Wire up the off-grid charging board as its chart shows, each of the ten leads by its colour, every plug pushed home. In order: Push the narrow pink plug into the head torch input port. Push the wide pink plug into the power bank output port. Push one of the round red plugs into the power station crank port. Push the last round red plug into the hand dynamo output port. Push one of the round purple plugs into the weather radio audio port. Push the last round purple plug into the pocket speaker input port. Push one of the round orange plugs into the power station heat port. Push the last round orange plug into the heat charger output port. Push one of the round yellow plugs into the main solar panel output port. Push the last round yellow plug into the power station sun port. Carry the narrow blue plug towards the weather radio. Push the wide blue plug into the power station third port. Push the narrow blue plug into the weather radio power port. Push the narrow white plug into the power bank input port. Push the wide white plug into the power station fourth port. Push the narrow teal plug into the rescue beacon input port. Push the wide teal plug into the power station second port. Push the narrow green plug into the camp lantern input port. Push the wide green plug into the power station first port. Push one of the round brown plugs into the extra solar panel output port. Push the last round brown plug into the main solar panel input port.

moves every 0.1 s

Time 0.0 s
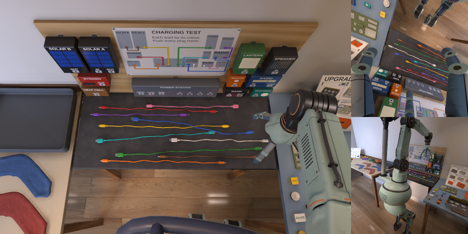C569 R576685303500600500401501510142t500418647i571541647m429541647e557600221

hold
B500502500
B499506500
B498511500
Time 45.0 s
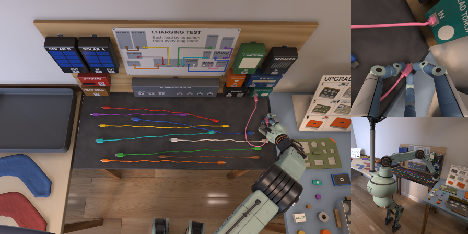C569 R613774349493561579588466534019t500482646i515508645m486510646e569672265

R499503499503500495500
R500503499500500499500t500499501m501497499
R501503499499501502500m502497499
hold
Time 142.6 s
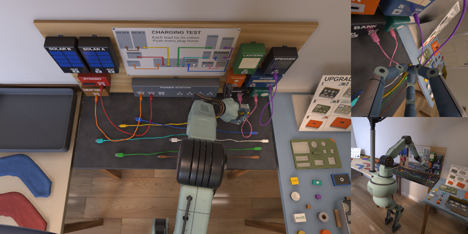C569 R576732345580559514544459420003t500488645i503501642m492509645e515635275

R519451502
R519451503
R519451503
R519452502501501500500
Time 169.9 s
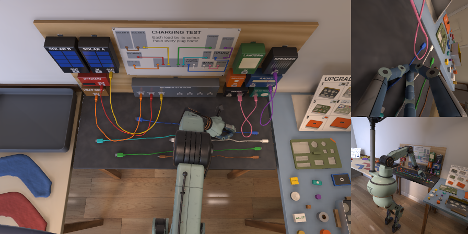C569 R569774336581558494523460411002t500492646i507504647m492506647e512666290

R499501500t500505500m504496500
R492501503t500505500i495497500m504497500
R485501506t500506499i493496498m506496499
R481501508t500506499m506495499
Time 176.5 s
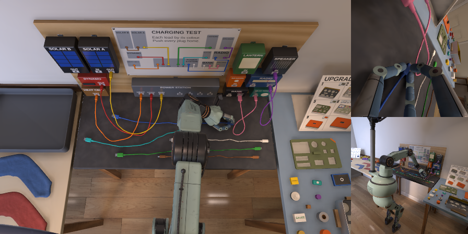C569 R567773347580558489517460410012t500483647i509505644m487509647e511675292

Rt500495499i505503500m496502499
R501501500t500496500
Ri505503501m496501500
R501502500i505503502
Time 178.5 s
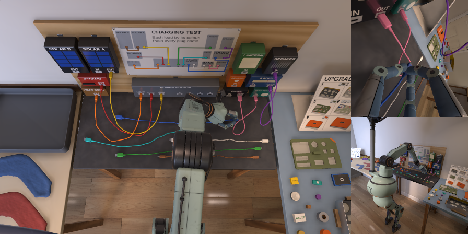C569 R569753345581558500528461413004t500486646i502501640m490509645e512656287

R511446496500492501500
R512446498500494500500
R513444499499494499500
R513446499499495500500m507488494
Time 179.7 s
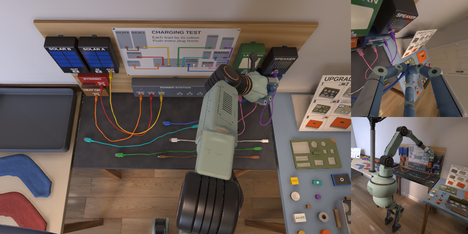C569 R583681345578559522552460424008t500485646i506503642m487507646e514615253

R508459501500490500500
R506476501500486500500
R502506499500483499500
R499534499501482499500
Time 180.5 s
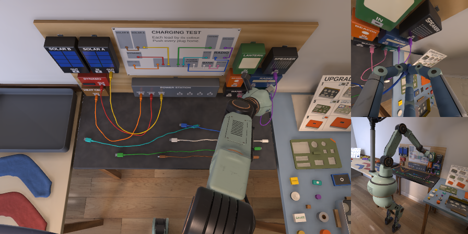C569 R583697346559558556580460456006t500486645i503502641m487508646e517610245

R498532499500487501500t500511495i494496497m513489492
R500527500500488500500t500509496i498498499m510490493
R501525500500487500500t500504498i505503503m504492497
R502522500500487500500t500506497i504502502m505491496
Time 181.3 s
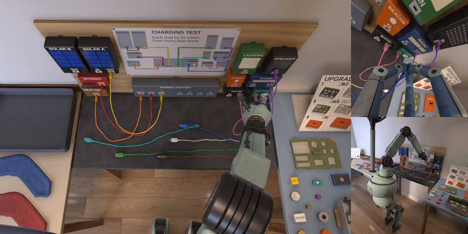C569 R583718347533559574591460491008t500485646i506503642m487507646e528616251

R503526504500481500500
R504525509500480500500t500507497i498499499m507492496
R505522516501481500500t500509496i497498498m509491495
R505517526502482500500t500510495i495497497m511490493
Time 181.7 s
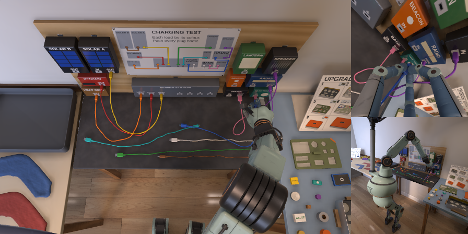C569 R585728352511558581590460516006t500486646i504502641m488508646e538625257

R504513531502485499500t500509496i497498498m512493493
R503510528502490499500t500510495i496498498m514491492
R502507524502495500500t500511495i496498498m514489491
R501504520501498500500m513489492
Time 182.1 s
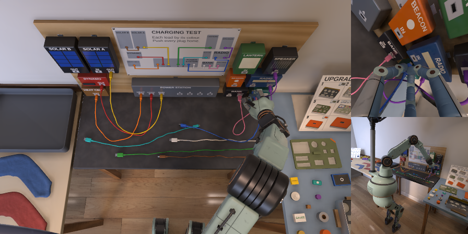C569 R586732364501556583587459527003t500487646i502501640m491510645e545636264

R500503515t500509496i498499499m510490493
R500502509
R500501504
hold
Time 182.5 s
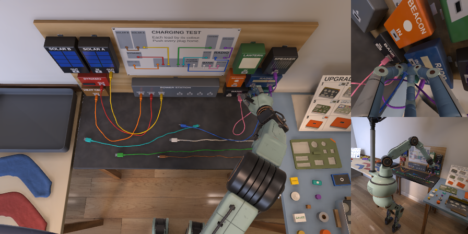C569 R586733367501556583587459527003t500487646i502501640m491510646e545639266

hold
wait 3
R500501503501505504500
R500502505501509507500
R500503504501506505500
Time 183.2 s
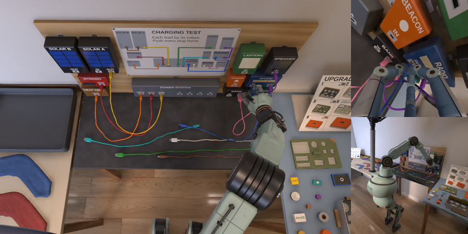C569 R586733368503555583590462522003t500487646i502501640m491510646e544639267

R502503503
R503502503
R502502503
R501501504t500510495i497499498m512489492
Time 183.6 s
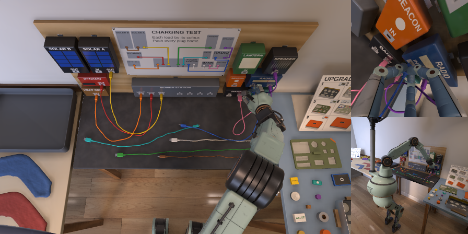C569 R587735370504555583592465519003t500487646i502501640m491510646e545640268

R500501505t500512494i495498497m513488491
R499501506t500513494i494497497m515487490
R499501506t500513493i493496496m516487489
R500501506i494496496
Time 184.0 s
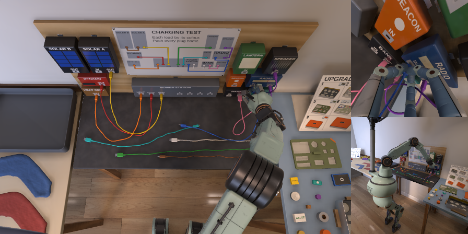C569 R587734370504555583592465519002t500487645i501501640m490510646e545641268

hold
hold
R500503506502496500500t500515492i492495494m519485486
R501504507504494500500t500516491i490494493m520484485
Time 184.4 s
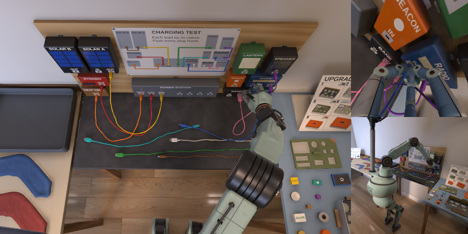C569 R587734371502554584591464521002t500488645i500501639m490510646e545642268

R499503507504502500500t500517491m521484485
R496502507502510500500
R497502503502504500500
R502500500503494500500t500514493i494496496m514484489
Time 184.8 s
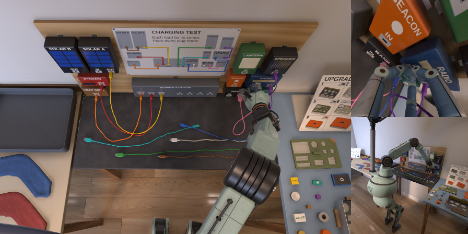C569 R586735373506551586592464515000t500489645i498499639m496510644e544643270

R503499500499496500500t500498501i510505507m495495501
R500499501496502500500t500505498i501500502m504490496
R497499501497503500500t500500501i510506507m495495501
Rt500506497i501501501m506491496
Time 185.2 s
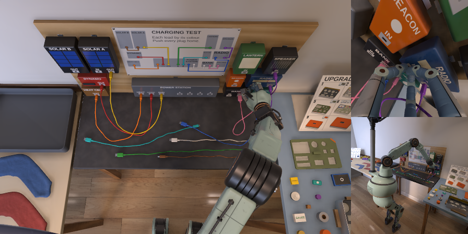C569 R586735373505553585592464517000t500488646i500499640m493509645e545643269

Rt500500501i509506506m497497501
Rt500504499i500500501m504496498
Rt500510495i491496495m512492492
Rt500501500i502501501m500499500
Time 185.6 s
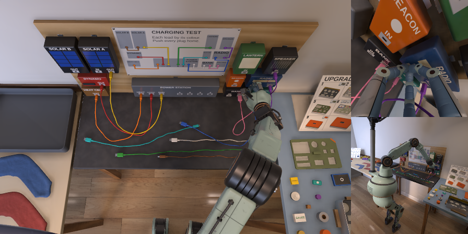C569 R587735373505553585592464517000t500491645i505502644m493504645e545642269

R500500499t500497501i504503502m497502501
R501500497t500493501i508505502m494504501
R501500497t500491501i510507502m491506501
R501500498t500492500i510506501m492505501
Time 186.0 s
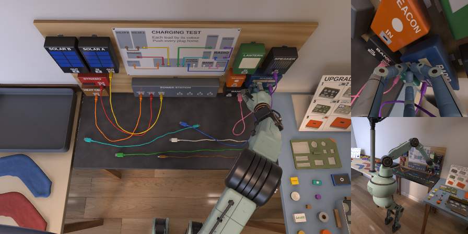C569 R587735372505553585592464517012t500485646i511506646m488507646e545642269

R500499498t500495500i508505501
R500499498i508504501
R500499497i507504501
R500499496
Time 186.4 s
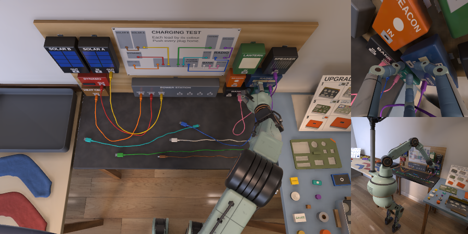C569 R587735371505553585592464517025t500480646i518510646m482510647e545641268

R500494491i504502501
R500488485500499500500t500499500i500500501m499501500
R490488485500498500500i498499500
R475496491500496500500t500497500i499500500m497502500
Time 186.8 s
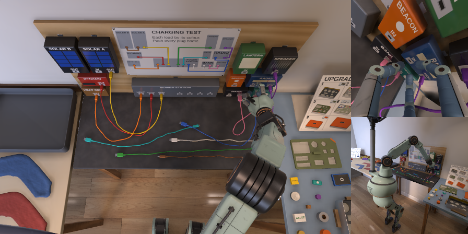C569 R585731365504553585592464518028t500479646i521512647m482511647e543636265

R461504498500494499500m498501500
R454511502499492499500
R452515499499490500500
R452518492499487500500
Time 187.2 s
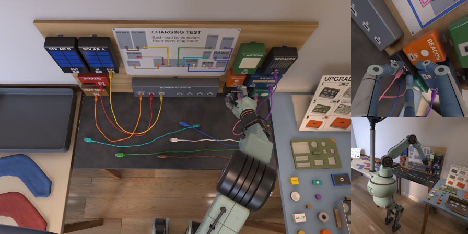C569 R569734365497553585589463527031t500477646i520512647m480512647e538634266

R453520487500485499500
R454520485500483499500
R458520483499482499500
R459520482499481499500
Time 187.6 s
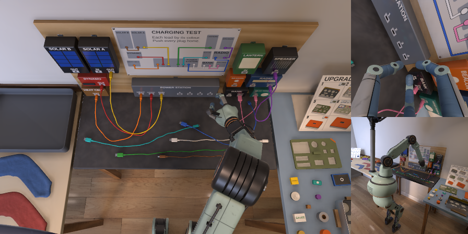C569 R546743359476554581579462549031t500476646i520512647m480512647e535636269

R464518482499481499500
R471517482499482499500
R476516482500482499500
R478514482500481499500
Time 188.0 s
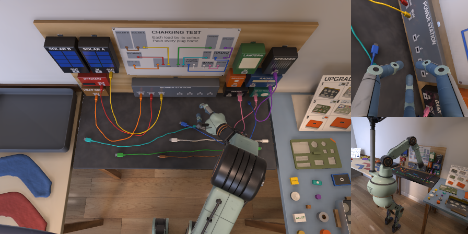C569 R531751350457555571562461568031t500476646i520512647m480512647e536639271

R480513482499481499500
R480513482499481499500
R482513484499483499500
R484512487499485499500
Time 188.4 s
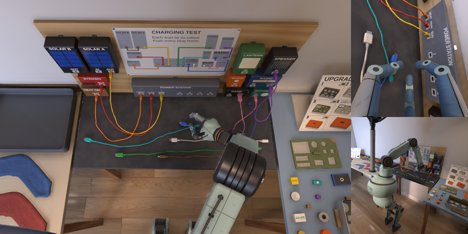C569 R522756342440557556540461583031t500476646i520512647m480512647e538643274

R488510492500487499500
R491508495500489500500
R494506498499492500500
R495506499499493500500
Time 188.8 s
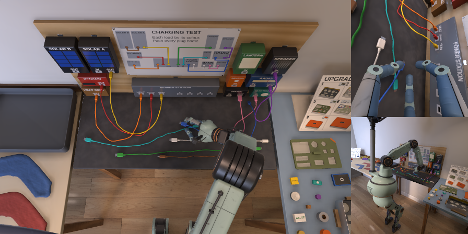C569 R518760339432558546526461588031t500476646i520512647m480512647e538647276

R496506500500493499500
R496506501500492499500
R496506502500492500500
R496506503500493500500
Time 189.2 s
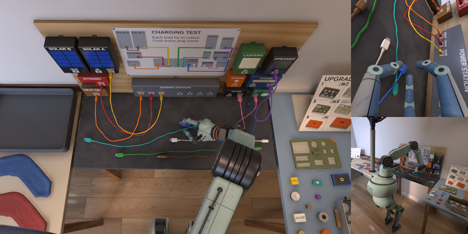C569 R516763339428558537515461591031t500476646i520512647m480512647e538651278

R497505502500494500500
R498505501500494500500
R499504501500496499500
R499502501500498499500
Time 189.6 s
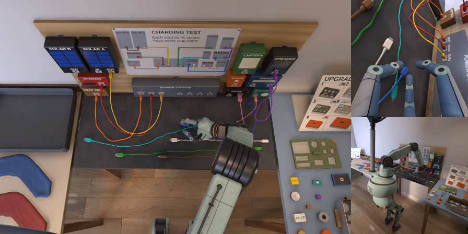C569 R515765340425559531507461592031t500476646i520512647m480512647e538655280

R499501500500499500500
hold
hold
hold
hold
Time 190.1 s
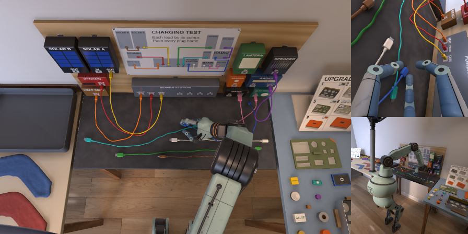C569 R515765340425559531507461592031t500476646i520512647m480512647e538655280

R501495502500499500500
R501493504500497500500
R500502505500497500500
R499512505500498500500
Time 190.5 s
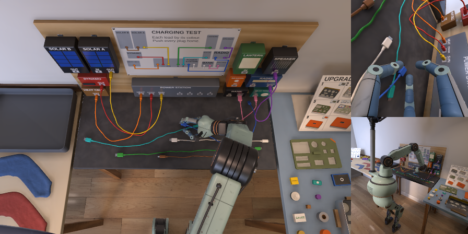C569 R515765341424559528504461592031t500476646i520512647m480512647e538656280

R499512503
R500506501
R500502501500500500500
hold
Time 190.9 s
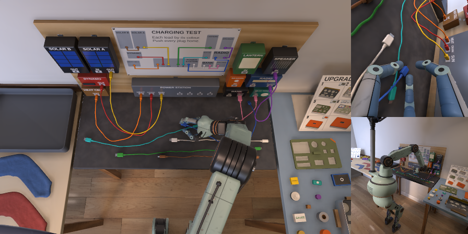C569 R515768342424559527503461592031t500476646i520512647m480512647e538659281

hold
hold
hold
R501505506500499500500
R501510512
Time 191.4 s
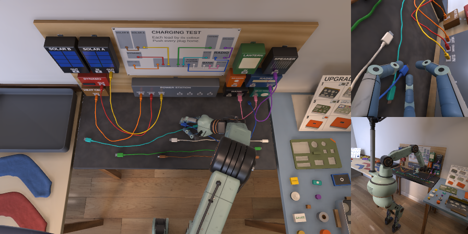C569 R515769344424559527502461592031t500476646i520512647m480512647e538661282

R500512510
R499511504t500505500i495497500m505497500
R499508501
R500504500t500505500i495497500
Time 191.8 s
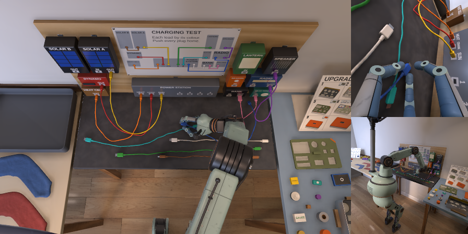C569 R515773346423559527502461592022t500481647i516510647m483510647e539666284

R500502500t500505500i496497500m504498500
R499501501t500503499i495497498m505497498
R494501506t500507497i491495495m510494495
R490501509500501500500t500508496i490494494m511492494
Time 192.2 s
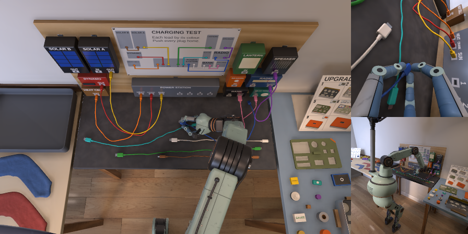C569 R513773347424559527502461592013t500483646i509506644m487510646e538666284

R492500507t500505498i497498498m506495496
R497498503t500498500i507504502m498498499
Rt500493501i514508505m492501501
Rt500493501m491501501
